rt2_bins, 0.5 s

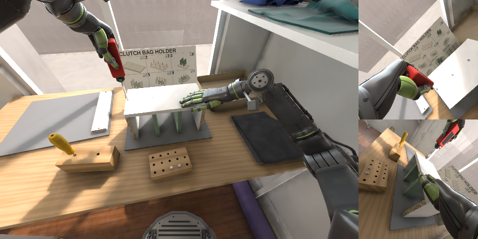R 481 -100 144, 6 21 -98, 22 95 21, 27, tips 55 104 74, 27 139 101, 5 151 104, -18 142 100, -40 123 85. L 530 217 337, 0 -3 -100, -100 5 0, 31, tips 33 -25 123, 19 -74 126, 3 -68 125, -12 -59 120, -28 -64 109. Base. Head 0 47. Camera 101 1 525, 68 0 -73, 0 -100 0

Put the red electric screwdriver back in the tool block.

0 129 133 168 131 126 129 217 128 128 128 129 134 124 127 130 127 128 130 126 128 128 128 127 128 141 126 129 125 213 132 128 128 128 127 129 128 128 128 128 127 128 128 128 128 128 128 128 128 128
